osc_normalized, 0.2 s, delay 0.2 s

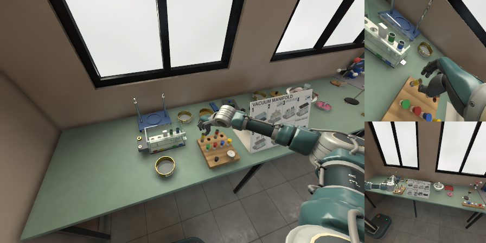R 580 -238 127, -1 1 -100, 98 18 -1, 27, tips 15 26 124, 24 68 126, 6 68 125, -10 40 66, -22 39 59. Base. Head -12 46. Camera 133 -22 703, 68 -14 -72, -21 -98 0

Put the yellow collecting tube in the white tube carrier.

[0.005, 0.000, -0.070, 0.000, 0.000, 0.000, 0.49, -0.001, 0.014, -0.001, 0.000, -0.016, -0.007, 0.000, -0.009, 0.000, 0.000, 0.000, 0.000, 0.000, 0.000, 0.000, 0.000, 0.000, 0.000, 0.000, 0.000]
